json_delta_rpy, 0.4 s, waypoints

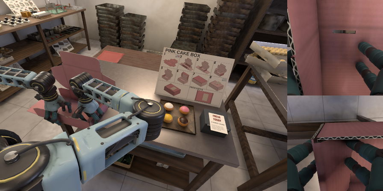R 407 -100 895, 0 0 -100, 3 100 0, 36, tips 19 -28 131, 19 24 130, -19 24 130, -19 -28 130. L 397 71 865, 3 0 -100, 100 1 3, 65, tips 19 42 130, 19 -39 131, -19 -40 131, -19 43 131. Base. Camera 44 -416 1447, 74 15 -66, 26 -96 8

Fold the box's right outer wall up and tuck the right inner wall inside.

{"right": {"position": {"x": -0.2, "y": -7.0, "z": -12.6}, "rotation": {"roll": 0.1, "pitch": 0.0, "yaw": 0.0}, "grip": 0.19, "thumb": {"thumb_x": 0.0, "thumb_y": 7.8, "thumb_z": -1.7}, "index": {"index_x": 0.0, "index_y": -7.1, "index_z": -1.2}, "middle": {"middle_x": 0.0, "middle_y": -7.7, "middle_z": -1.1}, "ring": {"ring_x": 0.0, "ring_y": 12.0, "ring_z": -2.4}}, "left": {"position": {"x": -1.3, "y": 0.9, "z": -6.5}, "rotation": {"roll": 0.3, "pitch": 1.6, "yaw": -0.1}, "grip": 0.55, "thumb": {"thumb_x": 0.0, "thumb_y": -3.6, "thumb_z": 0.3}, "index": {"index_x": 0.0, "index_y": 0.2, "index_z": 0.1}, "middle": {"middle_x": 0.0, "middle_y": 0.8, "middle_z": 0.1}, "ring": {"ring_x": 0.0, "ring_y": -3.7, "ring_z": 0.7}}, "base": {"forward": -0.1, "left": 0.0, "turn_left": 0.0}}
